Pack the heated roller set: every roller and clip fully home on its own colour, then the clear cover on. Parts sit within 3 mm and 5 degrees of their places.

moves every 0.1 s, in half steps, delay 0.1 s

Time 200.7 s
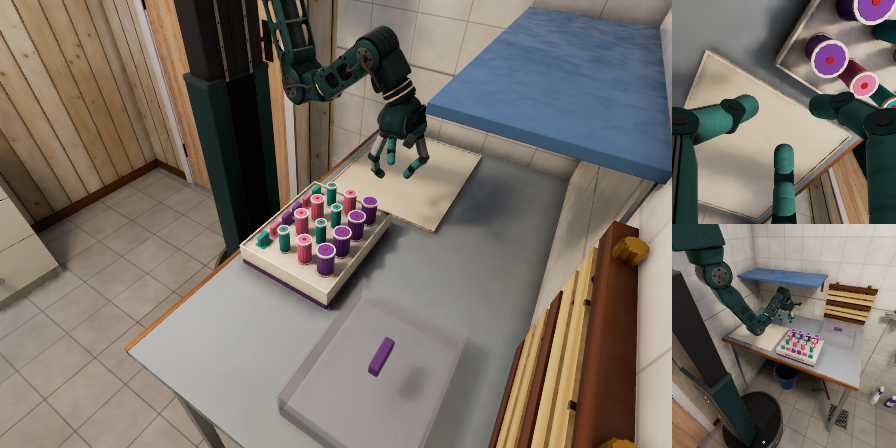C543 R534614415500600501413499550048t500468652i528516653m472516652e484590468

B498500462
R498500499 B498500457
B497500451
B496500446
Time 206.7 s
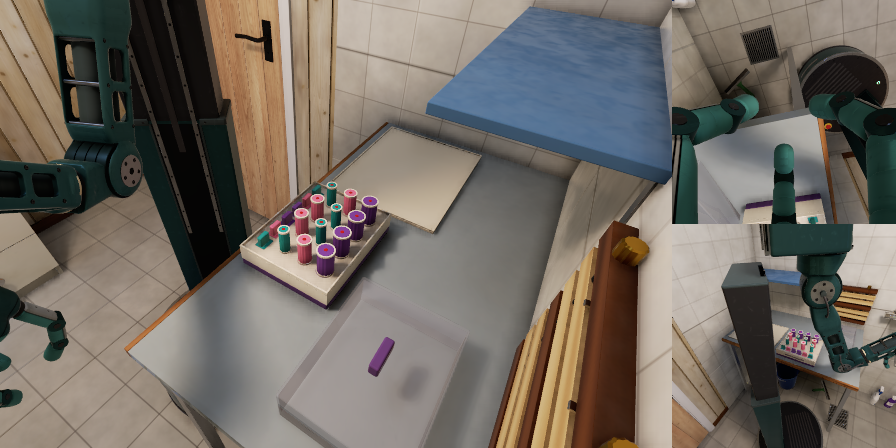C543 R408615299500600501475499597048t500468652i528516653m472516652e410590372

R496498505
hold
hold
hold
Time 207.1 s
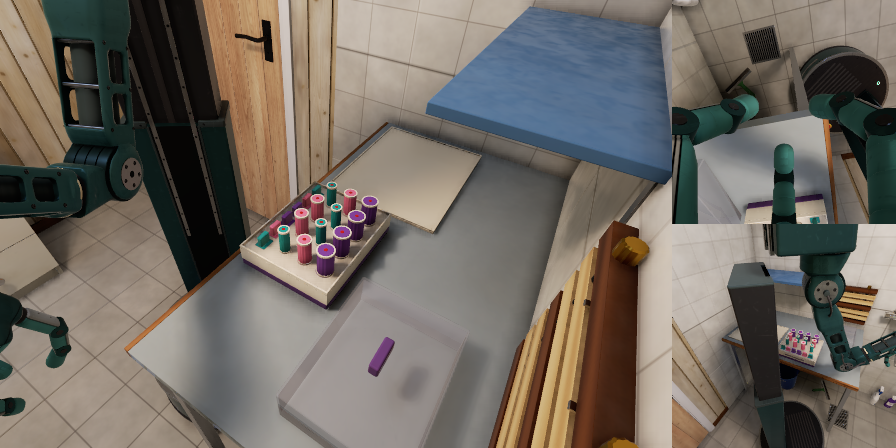C543 R408614299501600501474499597048t500468652i528516653m472516652e410590372

hold
hold
hold
hold
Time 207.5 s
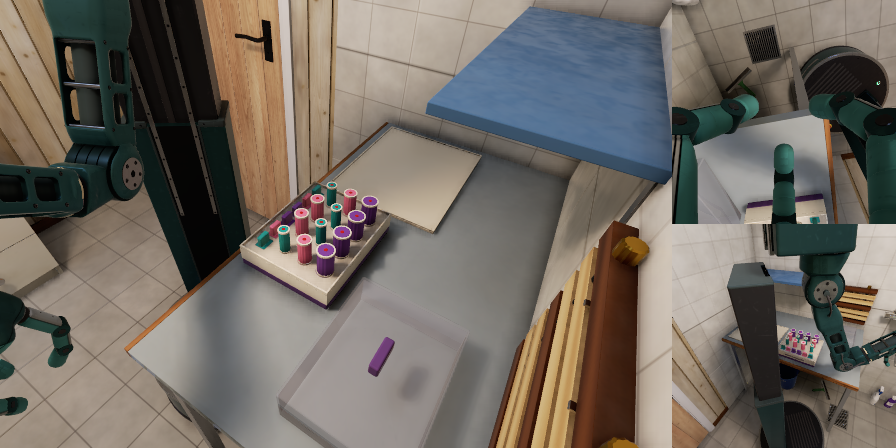C543 R409615299501600501474499596048t500468652i528516653m472516652e410590372

hold
R500502500
R500512500e500512500
R500528500e500528500
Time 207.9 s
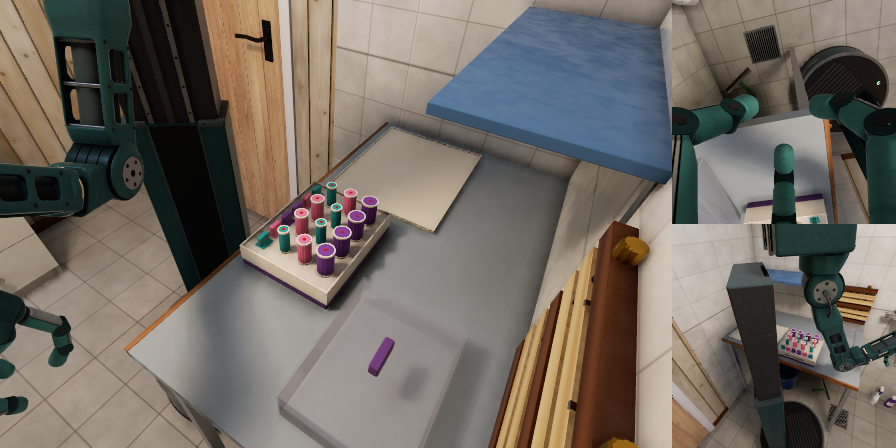C543 R409615299501600501474499596048t500468652i528516653m472516652e410590372

R500542500e500542500
R500552500e501546503
R500554500e500546504
R500546500e501544503
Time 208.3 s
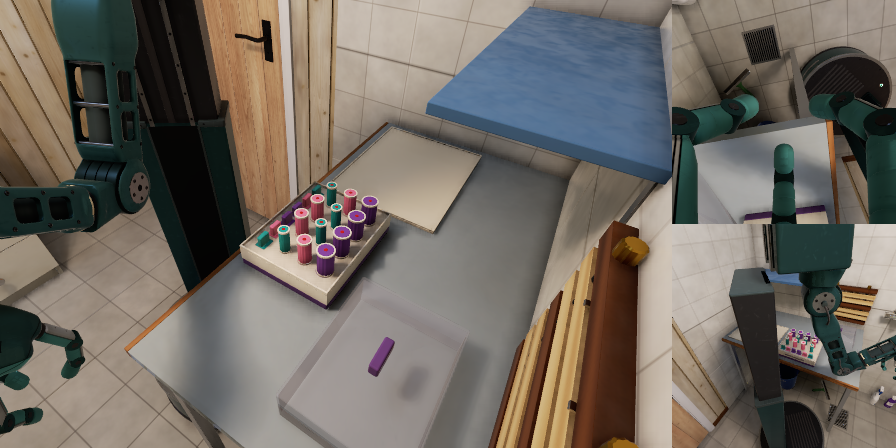C543 R409624299501600501474499596048t500468652i528516653m472516652e410598372

R500542500e500542500
R500540500e501542498
R500540500e500542500
R500540500e500542500
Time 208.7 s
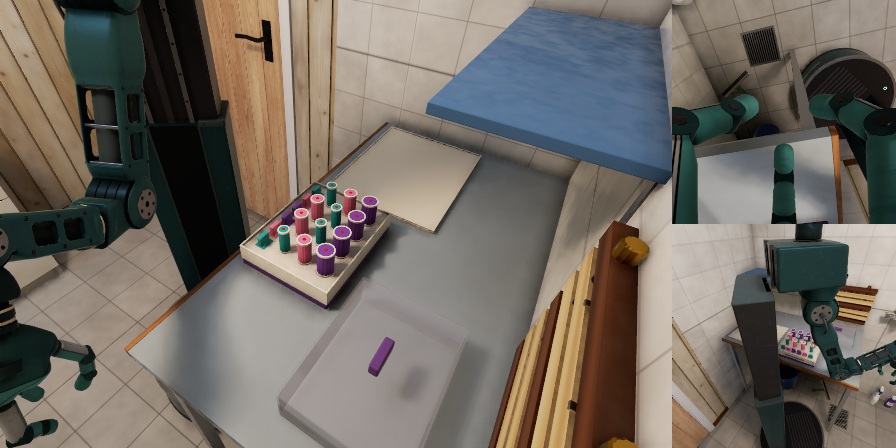C543 R409634299501600501474499596048t500468652i528516653m472516652e410607373

R500536500e501540498
R500526500e500538494
hold
hold
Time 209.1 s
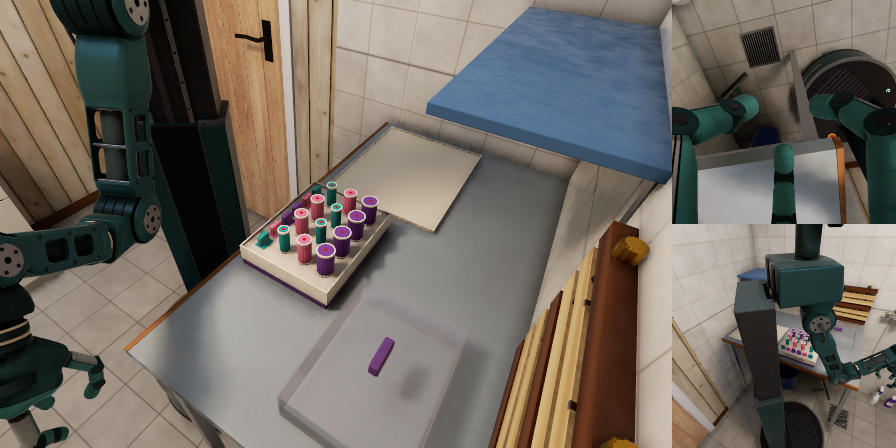C543 R409640299501600501474499596048t500468652i528516653m472516652e410615372

R500500500
hold
hold
R512500503500498500500
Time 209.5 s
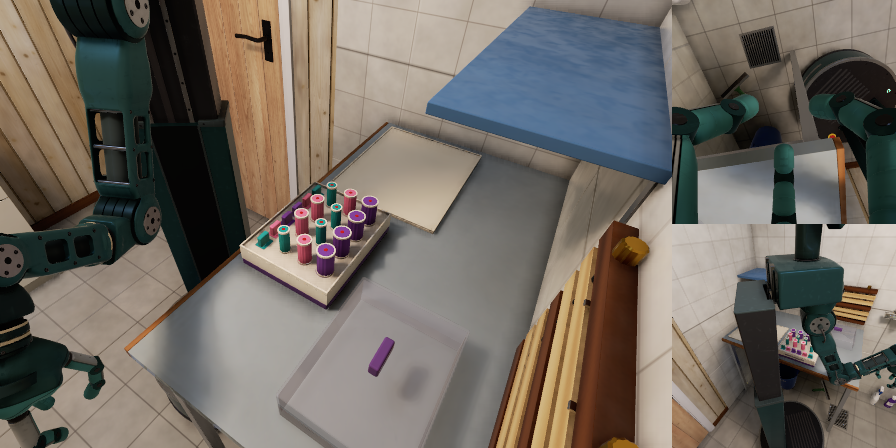C543 R409640299501600501474499596048t500468652i528516653m472516652e410616372

R526496504500496500500
R548492508500490500500
R569486510500484500500
R593482515500474500500
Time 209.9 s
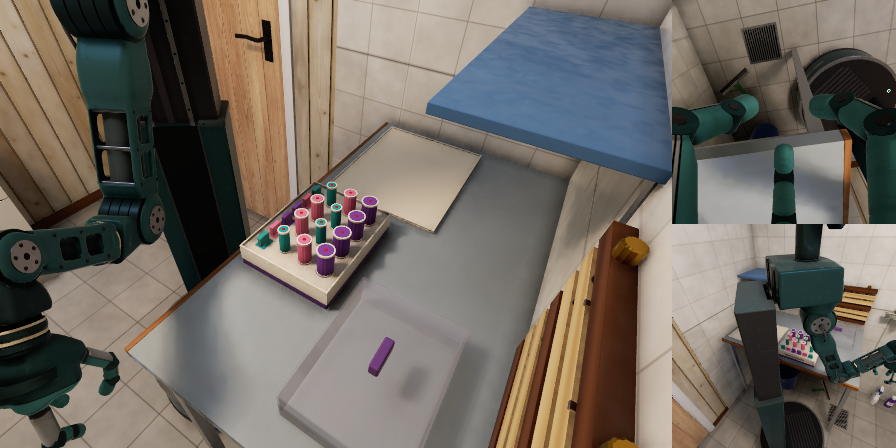C543 R416639300500600501469499595048t500468652i528516653m472516652e412616372

R607480516500462500500
R614480517500454500500
R612478516501448498500
R607480516501444498500
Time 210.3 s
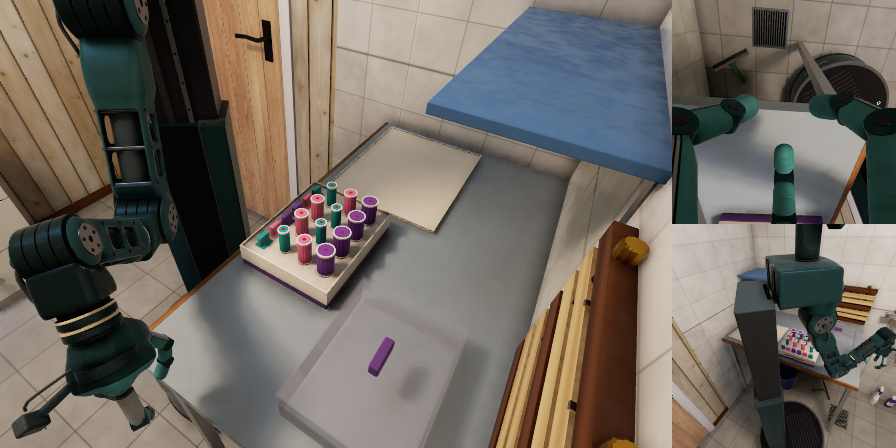C543 R438635303500600501443499582048t500468652i528516653m472516652e419616371

R603480517501442498500
R601480516499440497500
R601480516499440497500
R599482515501440498500
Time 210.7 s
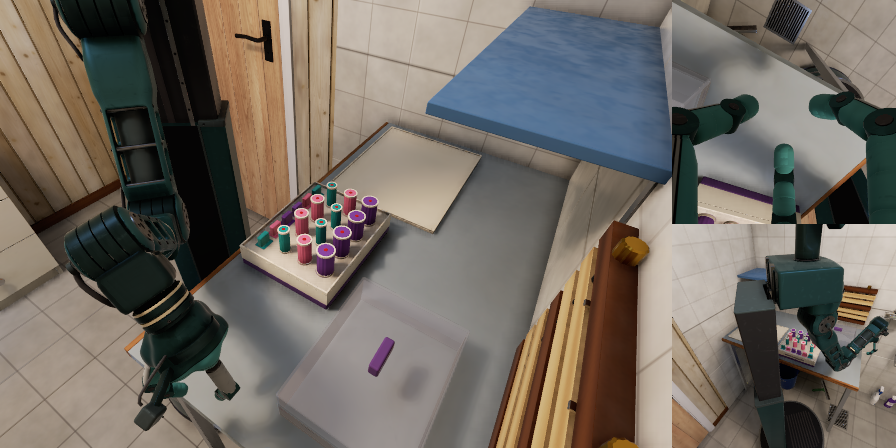C543 R463630307500600500411500546048t500468652i528516653m472516652e429611365

R599482515500440500500
R601480516500440500500
R603480517501440498500
R606480516501442498500
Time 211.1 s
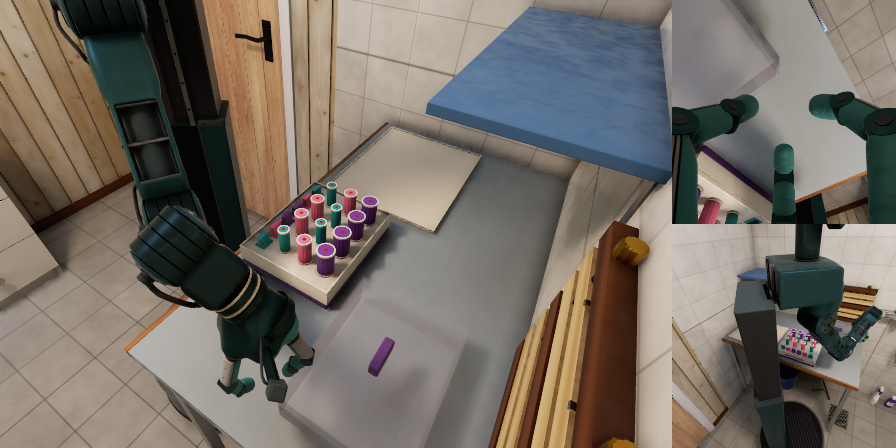C543 R484626310499600500400499504048t500468652i528516653m472516652e440604359

R607480516501446498500
R606482516501452498500
R601486516499460497500
R589496515499470497500
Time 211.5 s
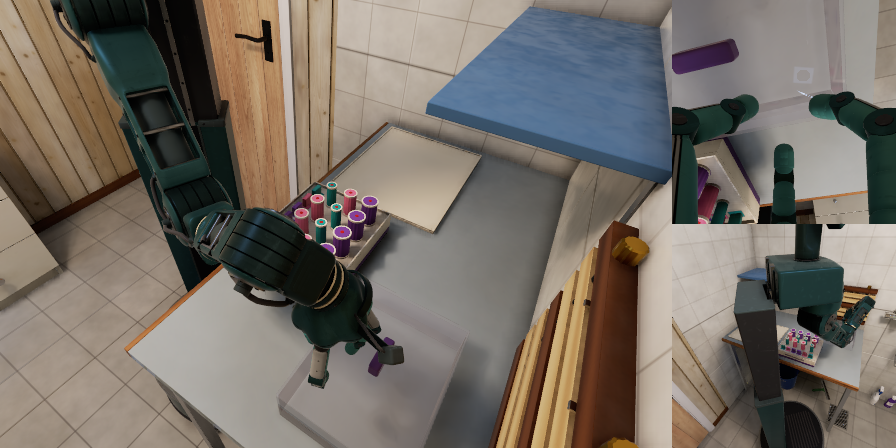C543 R507622314499600500405499468048t500468652i528516653m472516652e454593355

R575508512499478497500
R553522508500484500500
R533532504500490500500
R514530501
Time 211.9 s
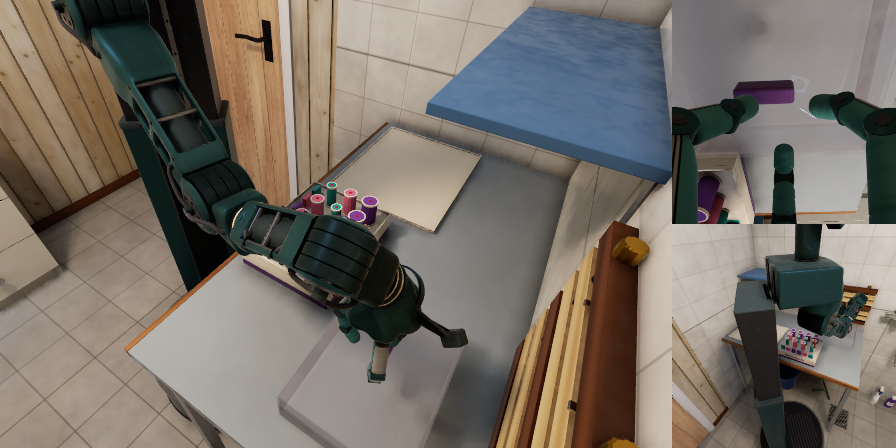C543 R518625315499600500410499457048t500468652i528516653m472516652e460588354

R504520501
R498510499
hold
R500500500
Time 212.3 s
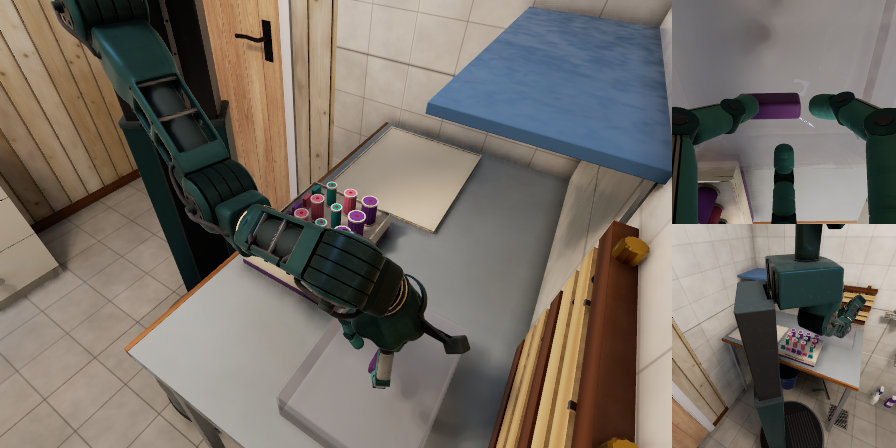C543 R520629315500600500410500456048t500468652i528516653m472516652e461588355

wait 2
R507494503500498500500
R514490508
R520492510500496500500
R519498507
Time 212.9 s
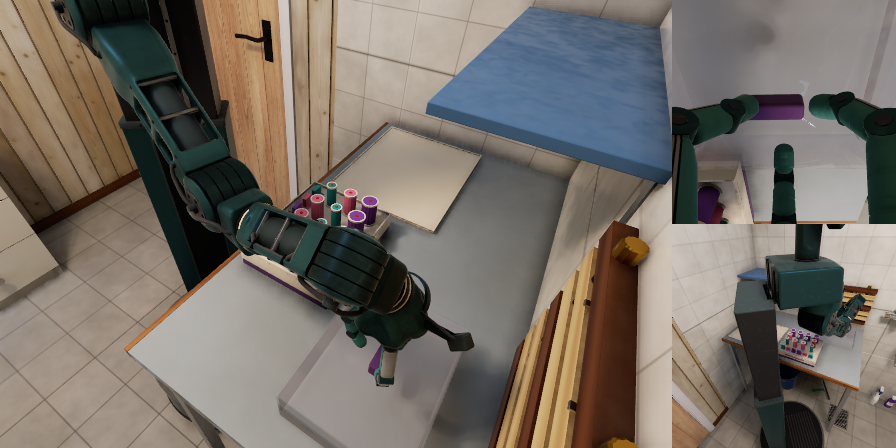C543 R521628316500600500411500455048t500468652i528516653m472516652e462587355

R513504505
R504508501
R500508500
hold
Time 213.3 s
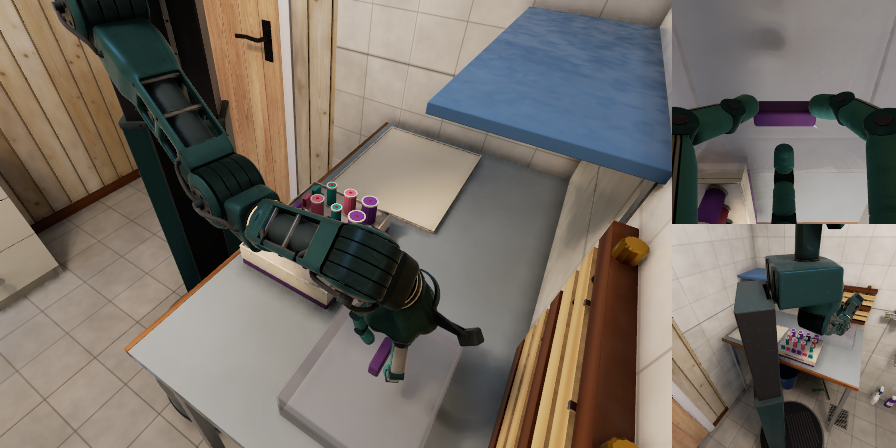C543 R524629317499600500411500454048t500468652i528516653m472516652e463586355

hold
hold
R500510500
R500522500
R498528499
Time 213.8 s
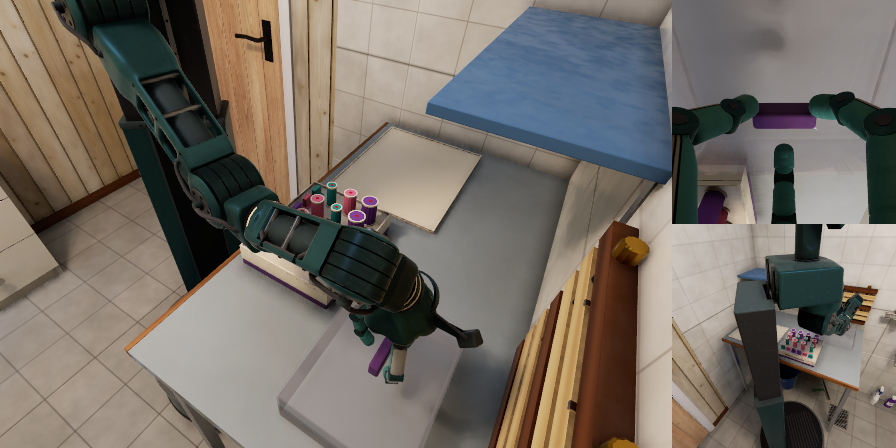C543 R524630317500600500411500454048t500468652i528516653m472516652e463586355

R500524500
R500518500
R500512500
hold
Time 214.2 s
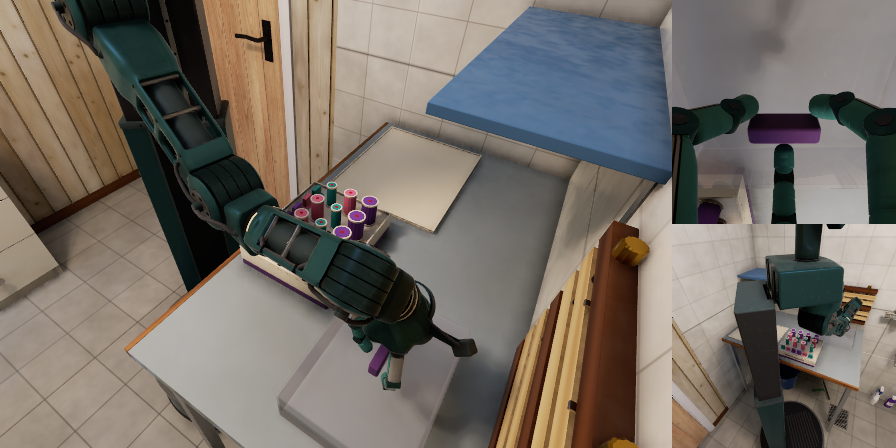C543 R524635317500600500411500454048t500468652i528516653m472516652e463587356

hold
hold
Rt500512500i491495500m507496502
Rm510494499
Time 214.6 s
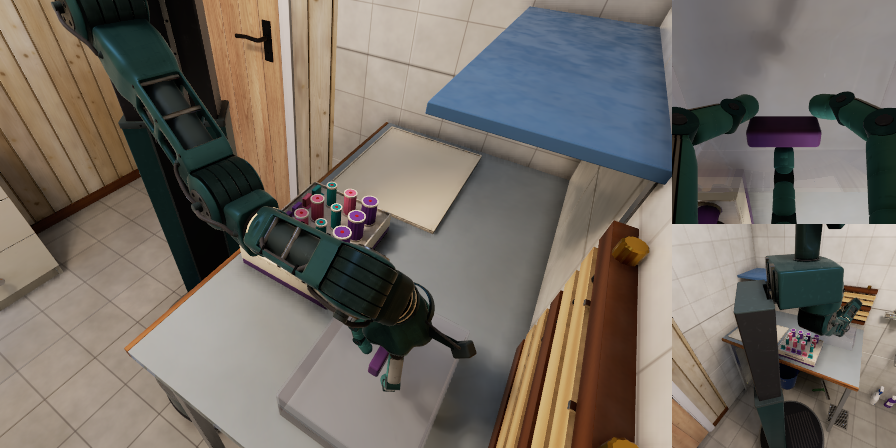C543 R524636317500600500411500454044t500471652i526515653m473516653e463587356

Ri491495500m511494498
Rm513493496
Rt500501500m512493496
Rt500501500i498499499m513493495
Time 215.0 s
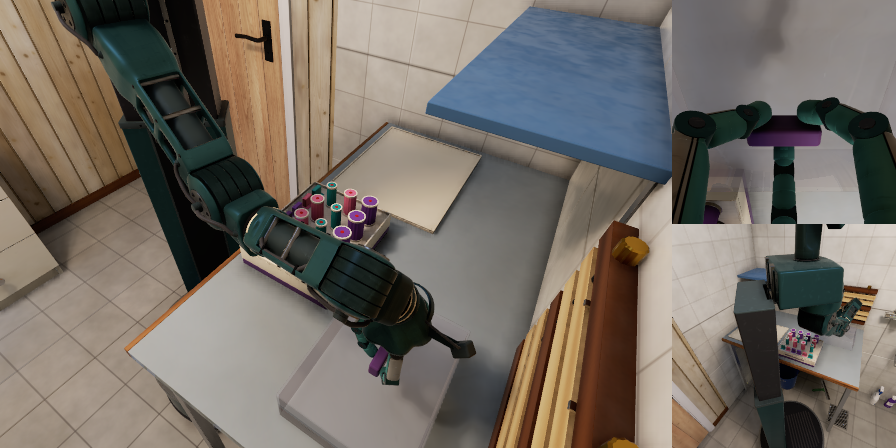C543 R524636317500600500411500454025t500479653i519511653m483510652e463587356

Rt500503500i497498498m514492493
Rt500504499i495497497
Rt500505499i494497497
Rt500506498i493496497
Ri492496497
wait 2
R499492502e499494502
R499478502e499480502
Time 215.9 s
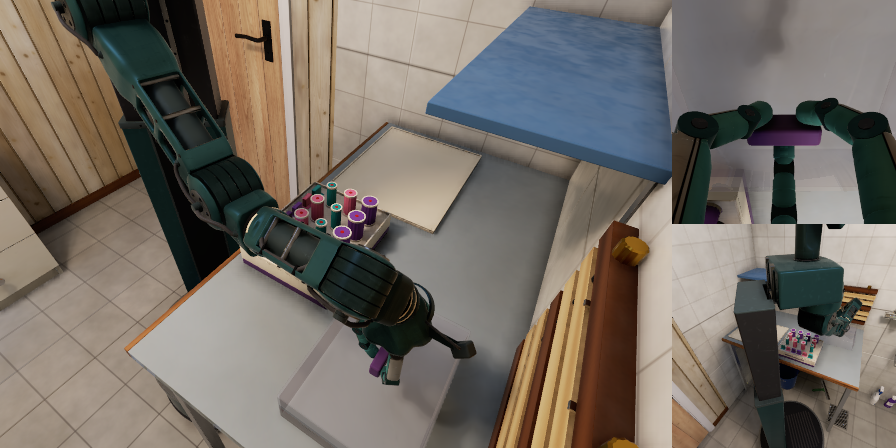C543 R524636317500600500411500454024t500480653i518510653m483510652e463587356

R500462500e500464500
R500448500e501456498
R500438500e501454498
R500444500e501456498
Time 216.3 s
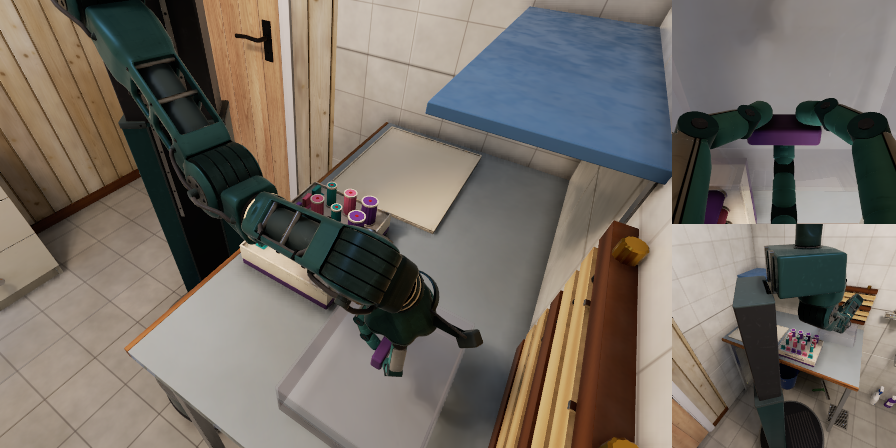C543 R524626317500600500411500454023t500480653i517510653m483510652e463579356

R500454500e500458500
R499458502e500458500
R500456500e500458500
R500456500e500460500
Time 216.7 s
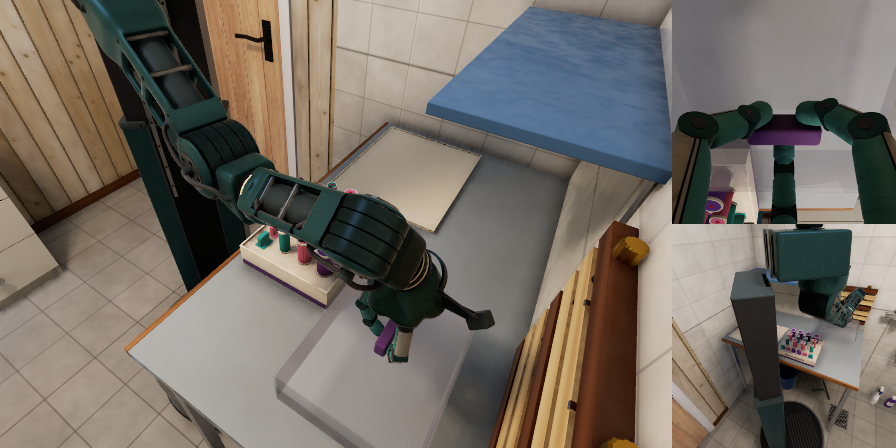C543 R524617317500600500411500454023t500480653i517510653m483510652e463570356

R497458501e500462500
R497458501e500460500
R500458500e500458500
R500460500e500460500
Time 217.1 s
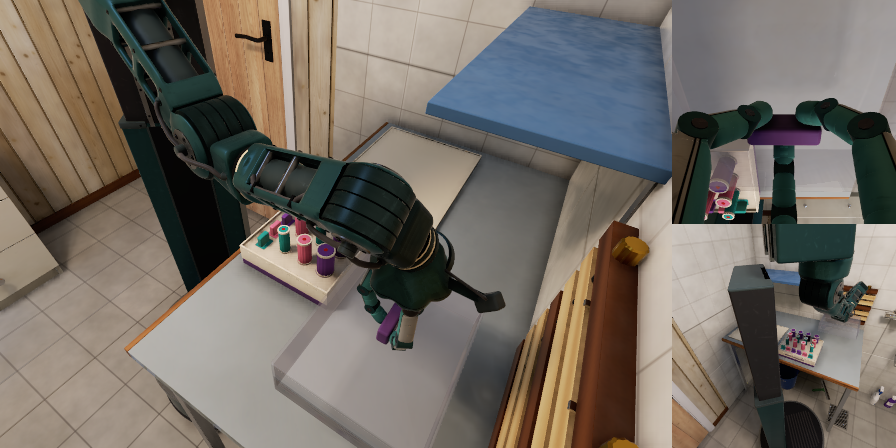C543 R524610317500600500411500454023t500480653i517510653m483510652e463564356

R499468502e499462502
R499480502e497472501
hold
hold
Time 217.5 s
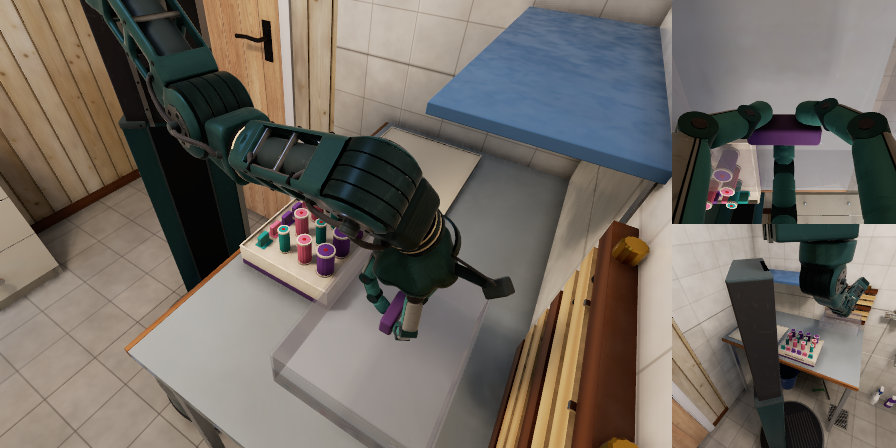C543 R524605317500600500411500454023t500480653i517510653m483510652e463556356

hold
hold
R498494499
R499486502
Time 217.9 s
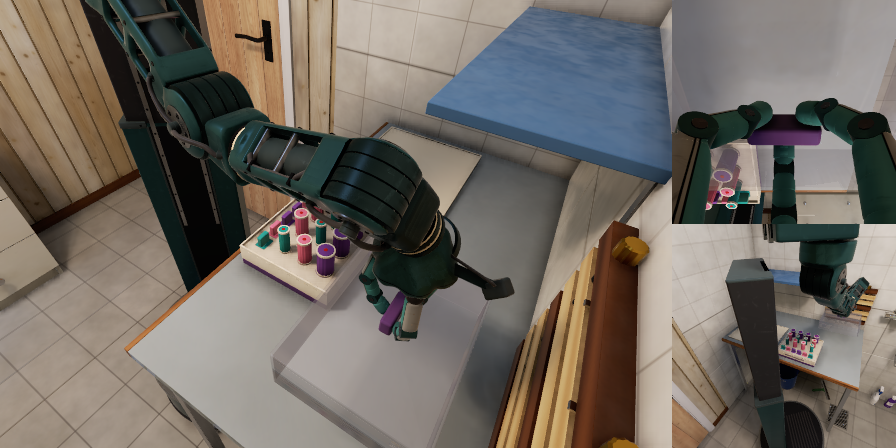C543 R524605317500600500411500454023t500480653i517510653m483510652e463556356

R499478504
R495466517
R489462534
R480468557
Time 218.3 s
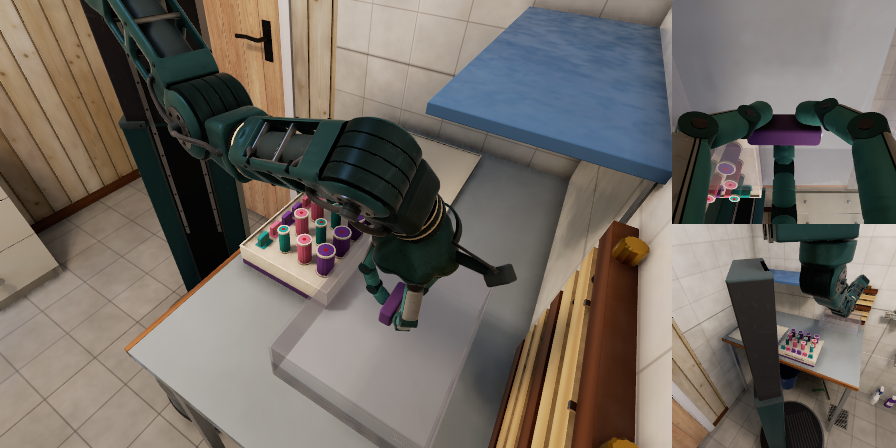C543 R523600319500600500411500454023t500480653i517510653m483510652e462557357

R473478575
R469492589
R469500591
R469504589
